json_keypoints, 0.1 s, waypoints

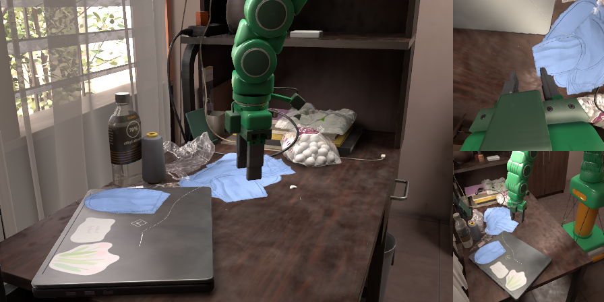R 690 152 79, 5 -6 -100, 66 -75 8, 48. Camera 386 933 382, 39 -87 -31, -91 -41 -1
{"arm": {"points": [683.5, 158.4, 198.8, 667.3, 177.1, 76.5, 712.3, 126.3, 81.8]}}

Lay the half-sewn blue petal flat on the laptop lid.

{"arm": {"points": [690.1, 145.6, 190.9, 674.0, 162.3, 68.3, 720.2, 112.9, 74.4]}}
